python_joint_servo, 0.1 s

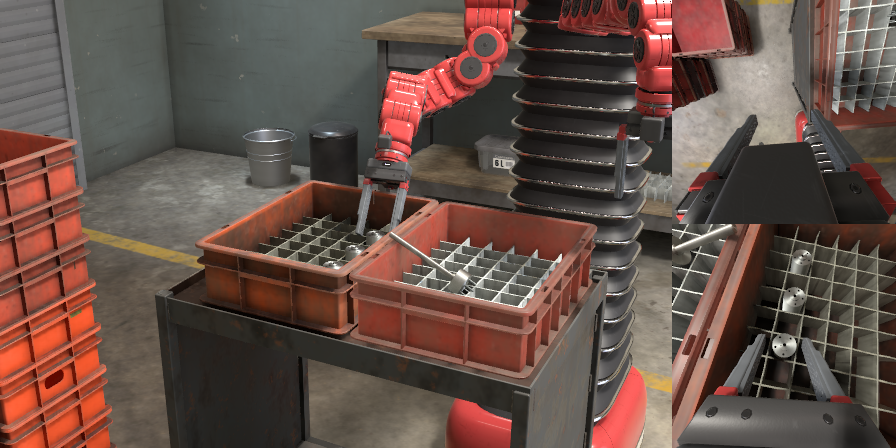R joints -14 5 29 26 -130 26 19, 669 -180 879, 59 7 -80, 13 -99 1, 54. L joints -37 33 33 3 -10 -35 -32, 646 300 1017, 0 0 -100, 0 -100 0, 80. Torso joints 717. Camera 2068 532 1493, -81 -46 -36, -49 87 -2
right.servo_j([-0.240, 0.096, 0.505, 0.457, -2.264, 0.461, 0.324])
right.gripper.move(0.054)
left.servo_j([-0.641, 0.584, 0.579, 0.044, -0.172, -0.605, -0.554])
left.gripper.move(0.080)
torso.move(0.717)

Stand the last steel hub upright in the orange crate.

right.servo_j([-0.180, 0.119, 0.510, 0.481, -2.211, 0.500, 0.345])
